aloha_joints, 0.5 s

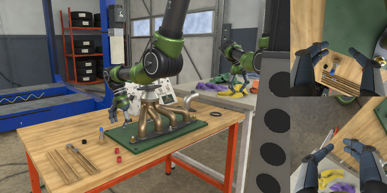R joints 31 -13 116 -41 -105 -92, 289 -430 182, 0 0 -100, 64 77 0, 23, tips 0 -21 145, 12 19 146, -12 20 147. L joints -2 13 71 7 -108 11, 525 199 73, 25 1 -97, -95 -17 -25, 50, tips 0 34 146, 12 -33 147, -12 -33 147. Torso joints 740. Base. Camera -311 693 453, 76 -60 -25, -62 -78 -1
[-0.027, 0.223, 1.233, 0.118, -1.889, 0.200, 0.40, 0.000, 0.034, 0.146, 0.012, -0.033, 0.147, -0.012, -0.033, 0.147, 0.550, -0.226, 2.017, -0.719, -1.828, -1.597, 0.19, 0.000, -0.021, 0.145, 0.012, 0.019, 0.146, -0.012, 0.020, 0.147, 0.740, 0.000, 0.000, 0.000]

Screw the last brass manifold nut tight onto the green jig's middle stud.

[-0.039, 0.322, 1.058, 0.496, -1.455, 1.328, 0.40, 0.000, 0.034, 0.146, 0.012, -0.034, 0.147, -0.012, -0.033, 0.147, 0.549, -0.227, 2.017, -0.721, -1.828, -1.596, 0.19, 0.000, -0.021, 0.144, 0.012, 0.019, 0.146, -0.012, 0.021, 0.146, 0.740, 0.000, 0.000, 0.000]
